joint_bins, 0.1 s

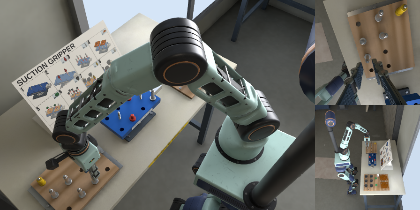R joints -45 33 -10 107 8 40 -51, 405 288 915, 0 0 -100, 99 -15 0, 28. Torso joints 384. Base. Camera 43 483 1794, 29 -50 -82, -86 -51 0

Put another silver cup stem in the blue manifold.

128 128 128 128 128 128 128 52 128 128 128 128
